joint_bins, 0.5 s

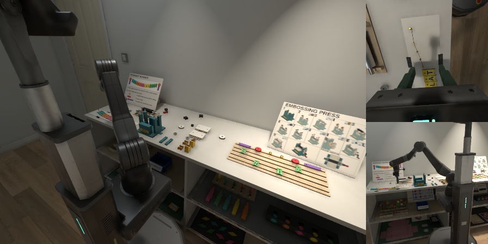R joints -61 54 57 0 70 151, 424 529 79, 0 0 -100, -100 0 0, 57. Torso joints 401. Base. Camera -310 -474 654, 75 45 -49, 52 -85 1

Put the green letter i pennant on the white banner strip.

147 80 174 128 130 109 132 128 128 128 128
